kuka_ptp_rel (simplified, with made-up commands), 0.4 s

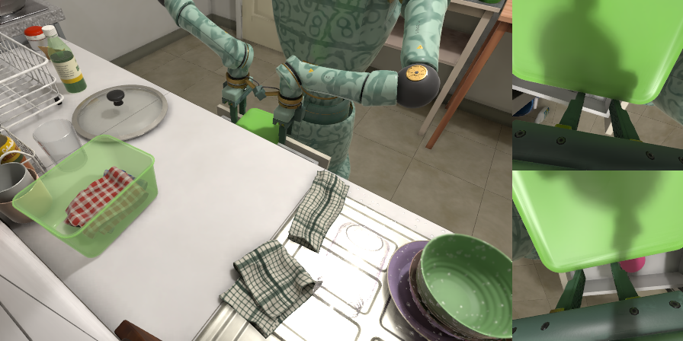R joints 90 31 -108 113 -139 87 -33, 421 -109 181, 0 -1 -100, 99 11 0, 40. L joints 82 25 -100 111 92 -97 36, 410 67 180, 1 1 -100, -99 -11 -1, 39. Torso joints 195. Base. Camera 1052 389 810, -55 -37 -75, -58 82 2

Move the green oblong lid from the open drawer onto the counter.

R: PTP_REL {A1 9.77, A2 -0.28, A3 5.54, A4 6.25, A5 8.03, A6 8.51, A7 -0.67}
R: GRIP(40.2)
L: PTP_REL {A1 12.06, A2 3.85, A3 2.58, A4 9.21, A5 14.58, A6 -5.11, A7 5.05}
L: GRIP(38.7)
